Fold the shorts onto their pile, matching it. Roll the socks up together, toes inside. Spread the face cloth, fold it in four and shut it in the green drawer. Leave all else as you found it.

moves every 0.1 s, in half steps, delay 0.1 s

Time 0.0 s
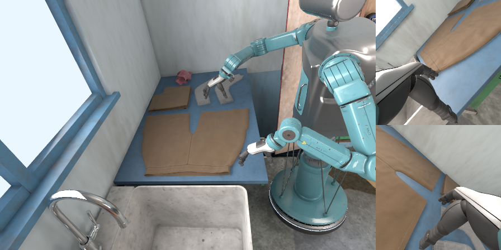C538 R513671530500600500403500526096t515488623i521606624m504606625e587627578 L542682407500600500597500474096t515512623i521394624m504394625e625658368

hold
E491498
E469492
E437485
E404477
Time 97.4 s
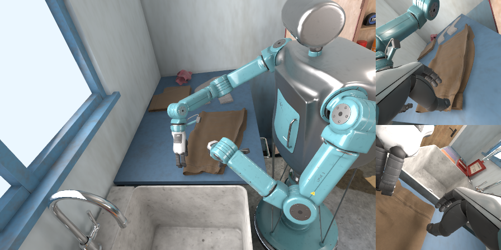C538 R467681422501600507481507402045t515517624i521577625m504577625e520635492 L502681416496599513534514407045t515483624i521423626m504423625e560668349

R499524490 L502524502500496500500
R499524490502496500500 L504528502
R499524492502496500500 L502528504500496500500
R501522492502496500500 L502528502
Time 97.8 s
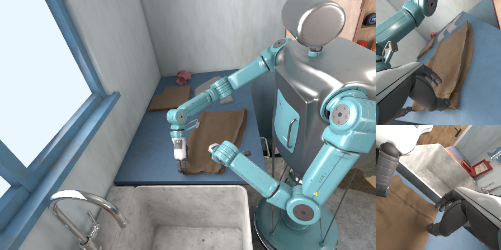C538 R467686420502600509484509402045t515517624i521577625m504577625e520635487 L503686417495599513536514408045t515483624i521423626m504423625e563669349

R502520496502496500500 L502526502500498500500
R502518498 L502522502500498500500
R500512500 L500514502
hold
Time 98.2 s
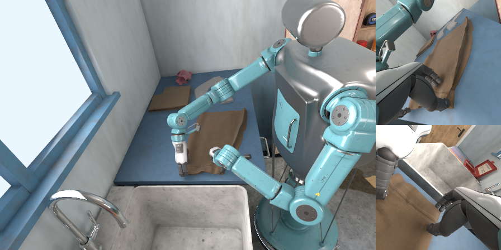C538 R467691419501599510487510401045t515517624i521577625m504577625e521636484 L503691417495599513538514408045t515483624i521423626m504423625e566671349

L500500500
hold
R500500500
R500504500 L500502500
R500506500 L500506500
R500508500 L500508500
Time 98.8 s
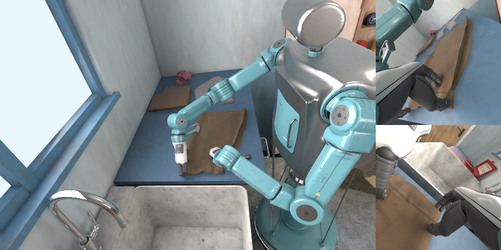C538 R467691419501599510486510401045t515517624i521577625m504577625e521636484 L503691418495599513538514408045t515483624i521423626m504423625e566671349

R500508500 L500506500
R500510500 L500508500
R500510500 L500510500
Lt500500501
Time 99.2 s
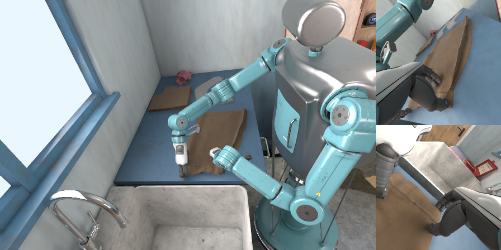C538 R467692419501600510486510401045t515517624i521577625m504577625e521637483 L503692417495599513538514408045t515483624i521423626m504423625e567671349

hold
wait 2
L500512500
Rt500505500i500495500m500495500 L498510502t500495500i500505500m500505500
R500506504 L498510504500500500500
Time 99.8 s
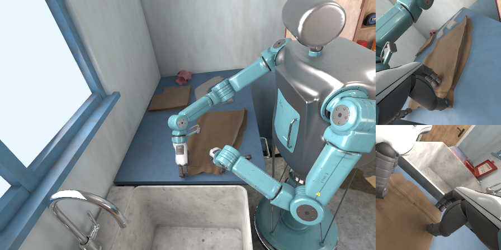C538 R467693419501600509486509401045t515517624i521576625m504577625e521637483 L503692417495599512538513408045t515483625i521423626m504423625e566671349

R501506506504498500500t500505500 L499510506t500494500i500506500m500505500
Rt500504500i500495500m500495500 L499508506t500495500i500506500m500505500
R501506506504500500500t500504500m500495500 L499508506504500502500t500495500i500506500m500505500
R501506506t500504500i500495500 L497508506506500501500t500495500i500506500m500505500
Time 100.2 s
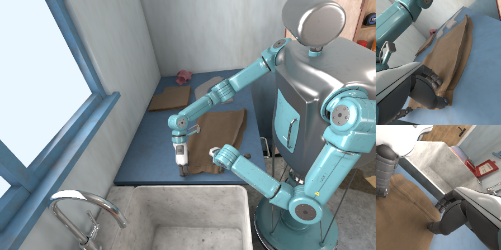C538 R467693419501599510487510401035t515521624i521571625m504571625e521637483 L503692418495599512538513408033t515478625i521431626m504429626e566671350

R501506508506500497500t500504500i500495500m500495500 L499508506506500501500t500495500i500506500m500506500
R499506506506500497500t500505500i500495500m500495500 L499508506508500503500t501495500i500506500m500505500
R499506506506500499500t500505500i500495500m500495500 L499508506510500503500t501494500i500506500m500506500
R501506506508500499500t500505500i500495500m500495500 L498510504510500503500t501495500i500506500m500506500
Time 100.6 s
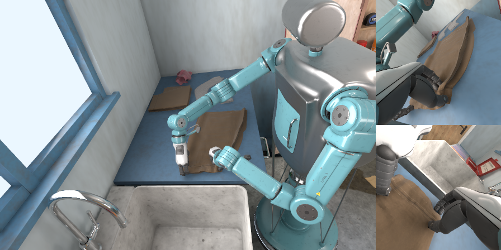C538 R467693420502599513487513402026t515525625i521566625m504565625e521636483 L502692419493598516538518409022t515473625i521438626m504436626e567671350

R501506506508500499500t500505500i500495500m500495500 L498510504510500503500t500495500i500506500m500506500
R501508506508500499500t500506500i500495500m500495500 L498510504510500503500t500495500i500507500m500506500
R501508506508500499500t500506500i500495500m500494500 L498510504512500505500t500495500i500507500m500506500
R499508506510500497500t500507500i500495500m500494500 L499510506514500505500t500496500i500508499m500506499
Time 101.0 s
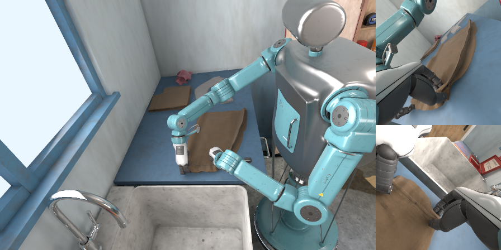C538 R467693421502598518487518402018t515528625i521561625m504560626e521635482 L502692420490597523537525411009t515467624i521444626m504443626e569672350

R499508506510500497500t500508499i500494500m500494499 L499510506514500505500t500495500i500509498m500506499
R501508508512500499500t500503499i500494500m500493499 L496510504514500505500t501495500m500506499
R501508508510500499500i500493500m500493499 L498510502512500505500t501500500m500506500
Ri500499499m500494499 Li499503499m500507499
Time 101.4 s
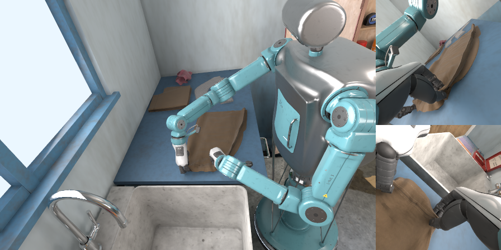C538 R468692422503597524487525404011t515530625i521556626m504555626e520633479 L501692422486593533536536414002t515464625i522448626m504447626e573673349

Rm500494499 Lt501490497i498508497m500504497
Rt501510498i500493498m500497499 Lt503475491i497517493m501508495
Rt503525492i499483494m500493496 Lt505462482i497526487m501512492
Rt505538484i498474489m501489493 Lt506459479i496527485m502514492
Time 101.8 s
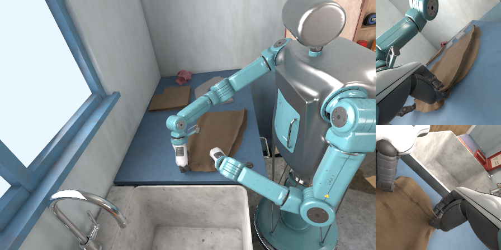C538 R468693422503597525487526404007t515530625i521554626m504551626e520633479 L501692422485593535536538415000t515464625i523450625m504448626e574673349

Rt505540480i497474486m501487492 L500510502t506459478m502515491
Li496528484m504514492
Ri497475486
Rt505539480m500487493
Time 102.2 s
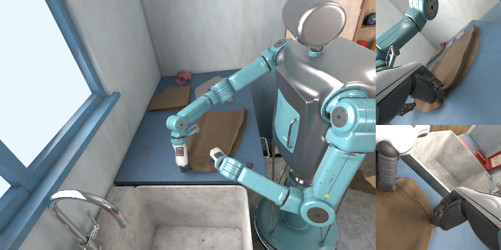C538 R468693422503597526487526404001t515534624i521550625m505550625e520633479 L501692422485593535536538415000t514463624i522450626m504448626e574673349

Rt505540480i497474486
Rm501486493
Ri497474486
Rt506541479i497474485m501486492
Ri496473485
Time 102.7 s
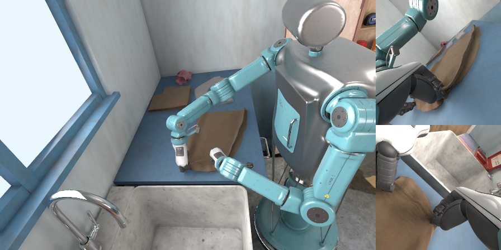C538 R468693422503597526487526404000t515533624i521549625m503548625e520633479 L501692422485593535536538415000t514463624i521450626m504448626e574673349

R498504502t506542479 L500506502
R498496502 L500496502498500498500e497502508
R500486504498500500500m501486492 L498484504496500498500
R500478504496500500500e494492521 L499474506494502499500
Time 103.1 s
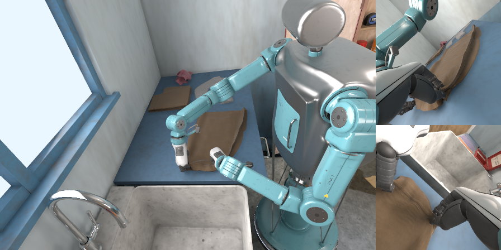C538 R467692422503597526487526404000t515533625i522548625m504548625e520633479 L501691422486593534536536414000t514463624i521450626m504448626e574673349

R500472504496500500500t506543478 L501468506494502497500
R501468506496500500500m501486492 L501466508494502497500
R501466508 L501466510492502497500
R501466512496500500500 L503466510492504497500
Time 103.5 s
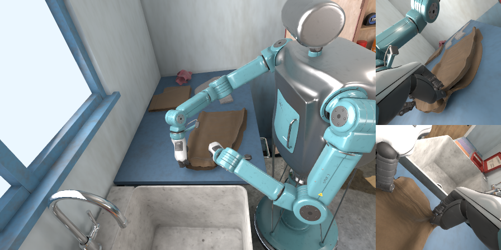C538 R468686423503597523487523404000t515534625i522548625m504548625e519631483 L501684423488595529535531412000t514463624i521450626m504448626e569672351

R501468512 L503470510492504497500
R501472512498500500500 L503474512492502497500
R501478510 L503480510494502497500
R499488506
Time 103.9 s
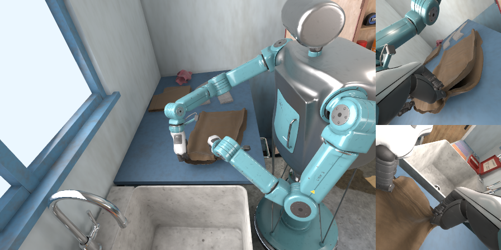C538 R468679426502598521487521403000t515534625i522548625m504548625e518630488 L502678425491597523534525410000t514463624i521450626m504448626e563670352

L500496502
R500500500 L500500500500500500500
L500500500
hold
R500498502498500500500 L500496502500502500500
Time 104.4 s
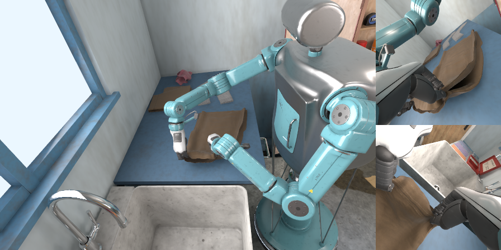C538 R468678426502598521487521403000t515534625i522548625m504548625e518629489 L502677426492597523534524409000t514463624i521450626m504448626e561669353

R501488510496500500500 L501488510496506498500e480486496
R502476520494500501500 L504478518494508499500e461476495
R502468526492500501500 L504472524492510499500e456474502
R504466528490500501500 L504468526490512499500e450470504
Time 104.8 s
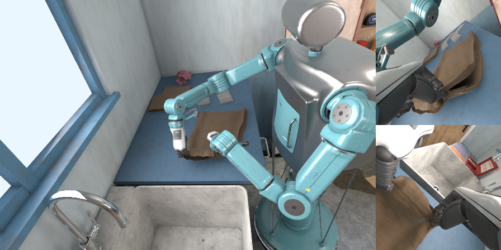C538 R468675428502598518487519403000t515534625i522548625m504548625e518629492 L503675428493598521531522407000t514463624i521450626m504448626e557667353

R503462530490500501500 L504464528490514497500e444460503
R503460532490500501500 L506464528490514497500e444456503
R503460532490500501500 L507464530490514497500e444452507
R505460532490500501500 L505462530490514497500e447450511
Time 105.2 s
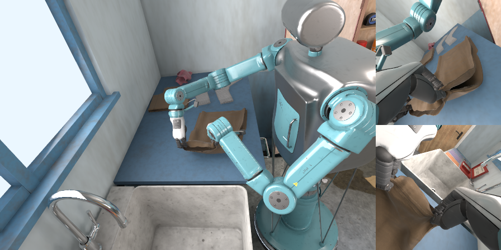C538 R469667434501599511487511402000t515534625i522548625m504548626e519629501 L504668433496599514522514404000t514463624i521450626m504448626e546659354

R503460534490500501500 L505462530490512497500e451450516
R503460532490500501500 L504464528492512499500e460456524
R503464530490500501500 L504466528492514499500
R503466528490500501500 L504468526492512497500
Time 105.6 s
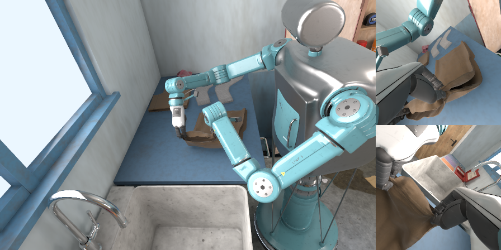C538 R469659441500600504487504401000t515534625i522548625m504548626e521628509 L505660439498600506513507401000t514463624i521450626m504448626e535648357

R502470526492500501500 L504472524492510497500
R502476520494500501500 L504476518494508499500
R501486510 L503486510496506500500
hold
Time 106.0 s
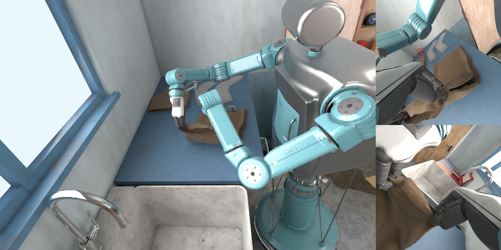C538 R470652446499600497486497401000t515534625i522548625m504548626e522627515 L506654444500600501505501400000t514463624i521450626m504448626e530642364

hold
hold
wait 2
B499496500
B497485500
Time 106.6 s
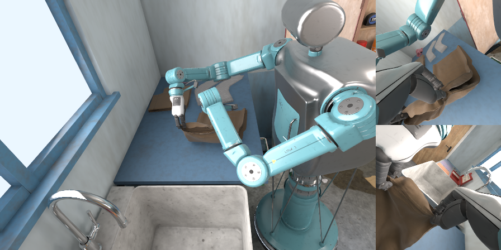C538 R470652447499600497486497401000t515534625i522548625m504548626e522627515 L506653444500600500504500400000t514463624i521450626m505448626e530641365

B495472500
R501500508498500500500 B493460500
B491451500
B490444500
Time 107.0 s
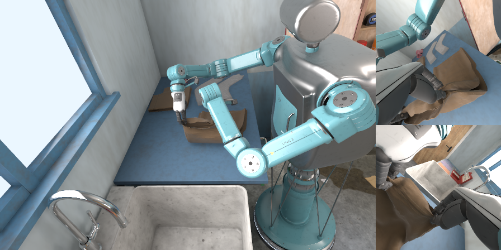C538 R472652458500600497486497401000t515534625i522548625m504548626e524627526 L507653455500600500504500400000t514463624i521450626m505448626e531641376

B489441500
B489441499
B490444499
B491450500
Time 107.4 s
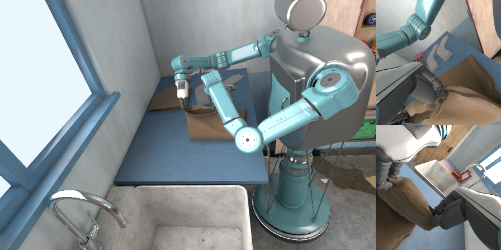C538 R475652484499600496486496401000t515534625i522548625m504548626e528627552 L511653482500600500504500400000t514463624i521450626m505448626e535641402

B493459500
B495470500
B497482500
hold
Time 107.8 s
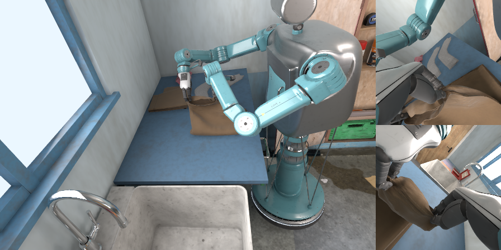C538 R477652504499600496486496401000t515535625i522548625m504548626e530627571 L513653501500600500504500400000t514463624i521450626m505448626e537641421

hold
B500500500
hold
hold
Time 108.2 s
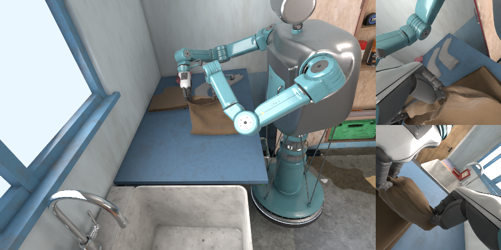C538 R478652504500600497486497401000t515535625i522548625m504548626e530627573 L513653502500600500504500400000t514463624i521450626m505448626e537641423

hold
hold
hold
hold
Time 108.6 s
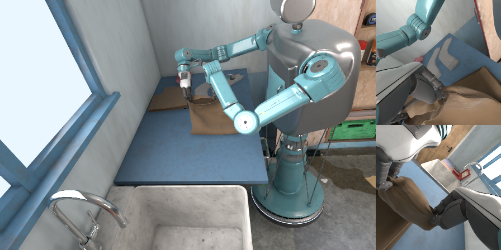C538 R478652505499600497486497401000t515535625i522548625m504548626e530627573 L513653502500600500504500400000t514463624i521450626m505448626e537641423

hold
R501510514496500500500 L501508512498502500500
R505518530492500501500 L504518524496506500500
R506524540490500501500 L505522532494508501500
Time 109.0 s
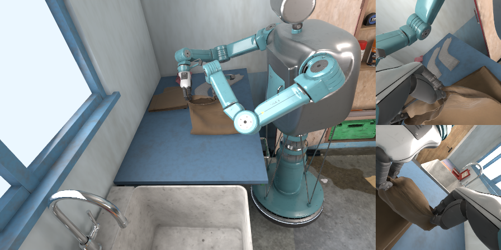C538 R478653506499600496486496401000t515535625i522548625m504548626e531628574 L513654503500600500503500400000t514463624i521450626m505448626e537641424

R506526542490500501500 L505524534494508501500
R506528542488500503500 L505526532494508499500e494488525
R504530542488500503500 L507528533492508499500e490478519
R504530542486500501500m501485491 L507528533492508501500e488474519
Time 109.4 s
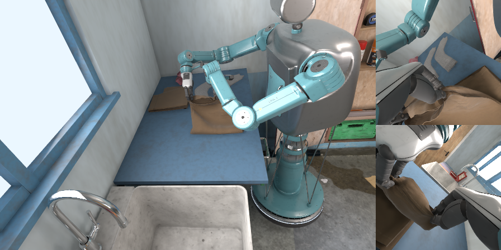C538 R479658514498599488486487402000t515535625i522548625m504548626e537633582 L514659510500600495497495400000t514463624i521450626m505448625e536640430

R506532540486500501500 L505530532494510501500e488474521
R505534538486500501500 L505530528494510501500e490476521
R503532534486498501500 L504530526492510501500e492476523
R503532530488498501500 L504530526492510501500e494476525
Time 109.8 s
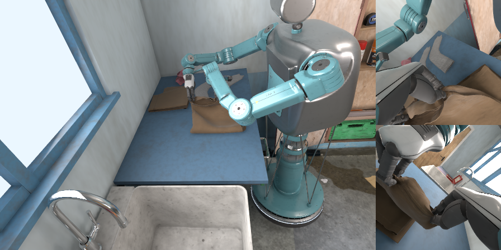C538 R480665522497597477487477404000t515535625i522548625m504548626e544638588 L516666517499599489490489401000t514463624i521450626m505449625e534634434

R503534528488500503500 L504532522494510501500e494478523
R504534526488502503500 L504532520496510500500e496480520
R504532524490500501500 L504530518496510500500e498482522
R502532522490500501500 L502528518494508501500e498482524
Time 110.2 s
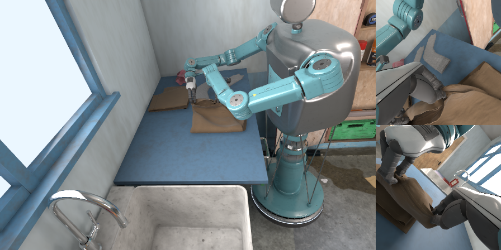C538 R481672528495595468487468406000t515535625i522548625m504548626e549642590 L516673522497599484483484403000t514463624i521450626m505449625e533630439

R502532520490500501500 L501530516494508501500i496528484e498482524
R502530518490500501500 L503528514496508502500e498482522
R501526516490500501500 L503526512496508502500e502486522
R501526512492500503500 L503526508496508500500e504494522
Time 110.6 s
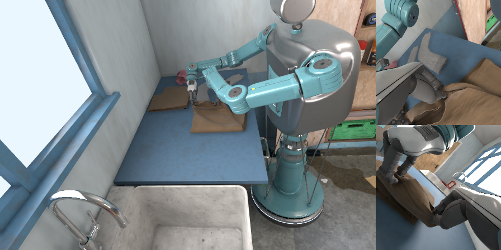C538 R481679532495592461488461409000t515535625i522548625m504548626e552645590 L517679525495598481477480405000t515463624i522450626m505449625e533626444

R501526510492500503500 L501524508496508500500
R501524508492500501500 L501522506496506500500
R501520506494500501500 L502518504496506500500
R500512502 L500512500
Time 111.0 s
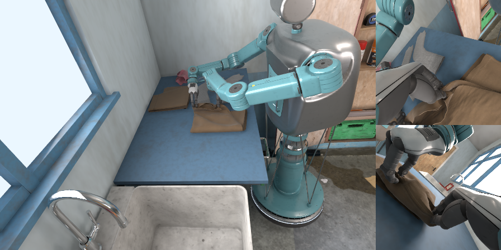C538 R482684534494589455488455412000t515535625i522548625m504548626e553648589 L517684527494597478472477407000t515463624i522450626m505449625e534625449

L500504500
R500500500500500500500
hold
Rt505541479m501486491 Lt506460479i496527485
R498500500506500499500t503528488i498486492m500496495 L500502498504500500500t504473488i498515492m500504496
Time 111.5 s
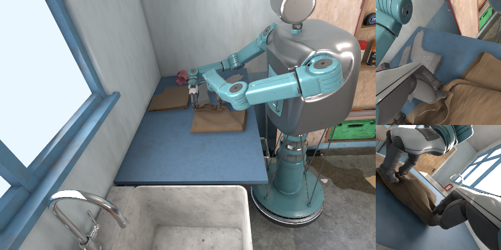C538 R482686535494588454488453412000t515535625i522548625m504548626e553648588 L517685527493597477471476407000t515463624i522450626m505449625e534626450

R498500498512500499500t501501498i499510500m500515499 L500502498508498499500t501500498i500490501m499487500
R500500496516500499500t500481500i500526500m500527500 L498502496510496497500t501519500i500476500m500476501
R502500496516500499500t501476500i501525500m501524500 L498502498510496497500t502525500i502476500m500479500
R502500496518500496500t500477501i501524500m501520500 L500502498512498497500t501525501i501476498m500482500
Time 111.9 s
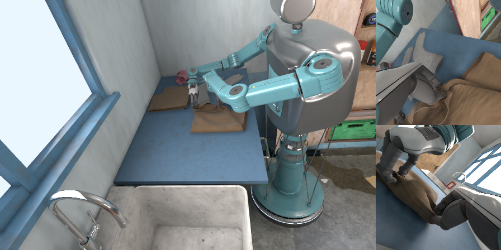C538 R482686535495592460488460409010t515534624i520557625m504560625e553647589 L517686527494598482472481406009t515464623i520441626m504438625e534627447

R502500496520500496500t500491500i500511500m500509500 L498500498514498497500t500511500i500489499m500492499
R499500494520500498500i500504500m500504500 L498500496514496497500t500502500i500497500m500496500
R499502494520500498500t500502500 L498502496514496497500
R501502494522500496500i500499500 L498502498514496495500
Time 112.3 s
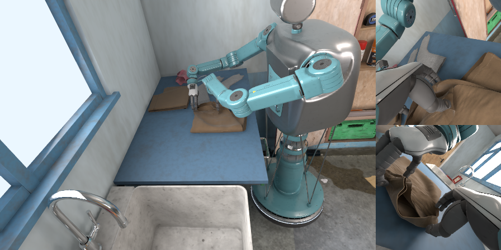C538 R482686534496596474487473404050t515514624i521579625m504579625e551645590 L517686527497600491474490404050t516486624i521420625m504421625e534630442

R501502494522500496500 L498502498514496495500e498506478
R501502494522500498500 L500504496514498497500
R501502494522500498500 L500502496514498497500e498506476
R501500494520500496500 L498502498514496497500
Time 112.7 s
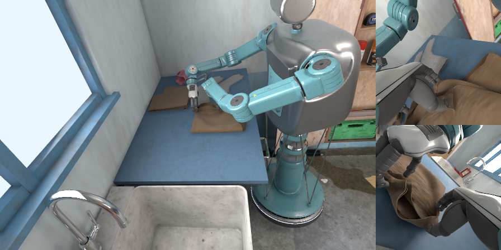C538 R482687533498599490487490401048t515515624i521579625m504579625e548642589 L516686526500600501476501403048t516485624i521422626m504421625e534633437

R499500494518500496500 L498502498514496497500
R502502496518500498500 L500504498512496497500
R500502496518500498500 L500502498512498497500
R500502496516500499500 L498502498510498497500
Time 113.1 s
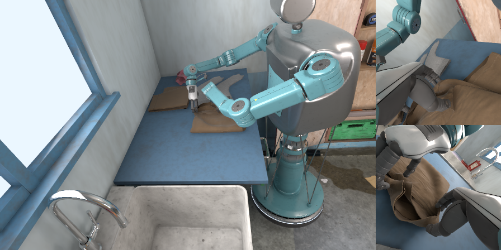C538 R483687533500600504487504401048t515515624i521579625m504579625e545640587 L516687526502599511479511403048t516485624i521422626m504421625e534635433

R500500496514500499500 L498502498508498497500
hold
L500500500502500500500
L500500500
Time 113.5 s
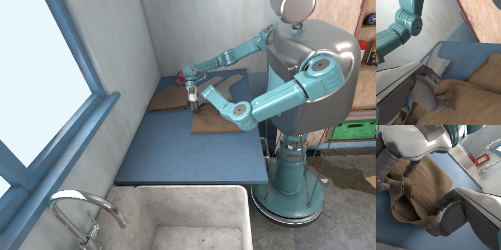C538 R483687533501599514487514402048t515515624i521579625m504579625e543639585 L516687526504599517480517403048t516485624i521422626m504421625e535638431

hold
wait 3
R500506502504500500500 L500504502502498500500
R500510504 L501508506504496500500
R501510508504500498500 L501508508506494499500t499500500
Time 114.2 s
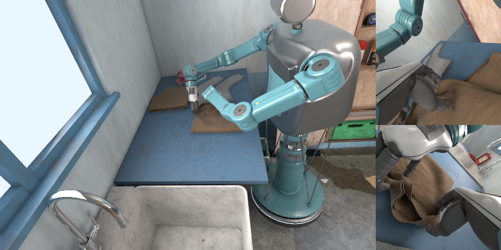C538 R483688533502599515487515402048t515515624i521579625m504579625e543639585 L516688527503598518481518403048t516485624i521422626m504421625e536638431

R501508510504500498500 L503506510
R501504512504500500500 L503506514502496500500e501498506
R501504516 L504506518e497492512
R504504520 L504504520502498500500t500499500e495490514
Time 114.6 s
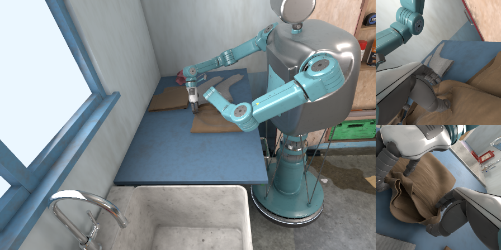C538 R483689535502598518487518402048t515515624i521579625m504579625e543639585 L516689529503598520485520403049t515486624i521422626m504421625e536639431

R504504522 L506504524502498500500e498492518
R502504524 L504504526500496500500t501498500e500494522
R502504526 L505504528
R502504526 L507506528t501497500
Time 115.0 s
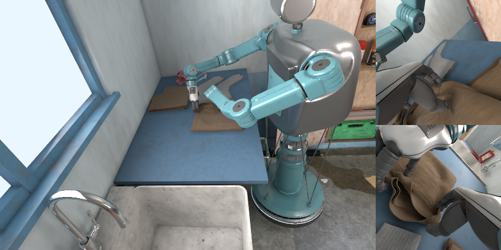C538 R484690540502598518487518402048t515515624i521579625m504579625e545639588 L517689534503598520487520403050t514486624i521422626m504421625e536637435

R504504526 L507506528t501497501
R504504526i500499500 L507508528
R502504526 L507510530
R502504526 L507510528t502497500
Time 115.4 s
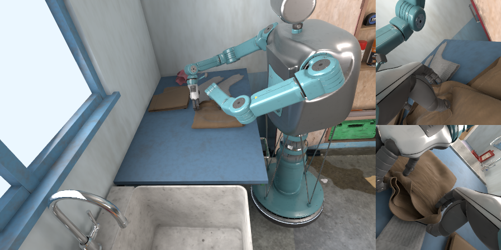C538 R485690545502598517487518402048t515515624i521578625m504579625e547638591 L518689540503598520487520403049t514486625i521422626m504421625e536637441

R502504524500500500500 L506510526502498500500
R502500522498502500500m500499500 L506508520
R502496520496504500500 L505504514502496498500t503497500
R501482516496504500500e508486517 L507492507502494498500
